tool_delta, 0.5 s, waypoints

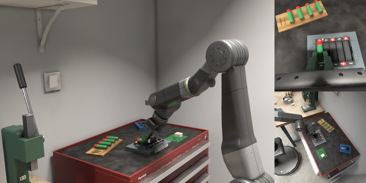R 28 431 1269, -46 82 36, 61 0 79, 17. Base. Camera 492, 0 17 99, 100 3 0

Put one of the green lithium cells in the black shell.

R493500510500509500483 B500501500
